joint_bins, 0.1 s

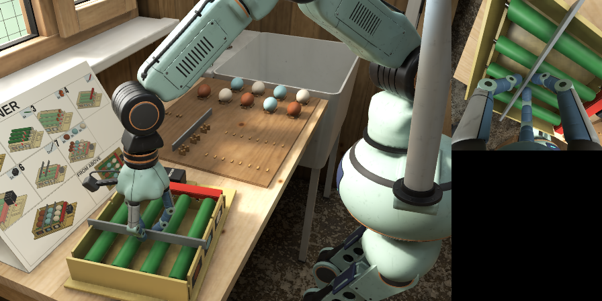R joints -49 43 81 -2 47 131, 371 469 80, 0 9 -100, 16 -98 -9, 19, tips 0 -18 146, 15 9 147, -15 9 147. Torso joints 291. Base. Camera -12 955 650, 34 -77 -55, -91 -41 0

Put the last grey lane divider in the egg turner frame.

129 124 129 128 132 125 35 128 128 128 128 128 128 128 128 128 128 128 128 128
